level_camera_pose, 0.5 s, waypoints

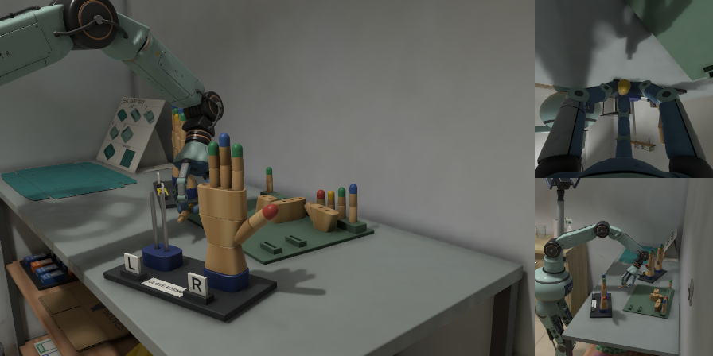R -186 294 1023, -12 81 -58, 74 -32 -60, 15, tips 0 -17 146, 14 9 146, -11 7 145. Base. Camera 372, -1 22 97, 100 3 0
R453573506488581442574468440015t500500500i500500500m500500500 B500500500

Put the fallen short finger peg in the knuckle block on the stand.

R471563520501598481568485428012t500503499i498497499
